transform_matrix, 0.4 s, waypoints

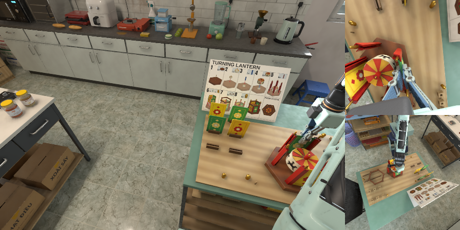R 549 -273 146, -1 0 -100, 100 2 -1, 3. Base. Camera -2 155 719, 68 17 -71, 25 -97 0
matrix: -0.020 1.000 -0.011 0.549 1.000 0.020 -0.001 -0.273 -0.001 -0.011 -1.000 0.146; gripper: 0.003
base: 0.000 0.000 0.000

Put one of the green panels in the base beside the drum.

matrix: -0.020 1.000 -0.013 0.549 1.000 0.020 -0.001 -0.273 -0.001 -0.013 -1.000 0.144; gripper: 0.019
